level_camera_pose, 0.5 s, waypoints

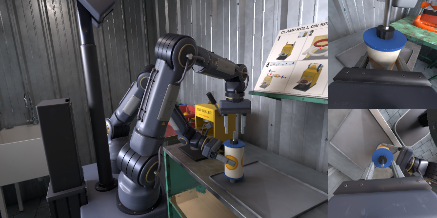R 265 262 755, 0 100 0, -98 0 20, 50. L 266 385 755, 80 34 -49, -52 0 -85, 72. Base. Camera 493, -1 21 98, 100 6 0
R566566439500600500402500520050 L566596439580534451448500415072 B500500500

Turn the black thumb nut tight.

R566554417500600500402500520050 L567579441579541454447505415065
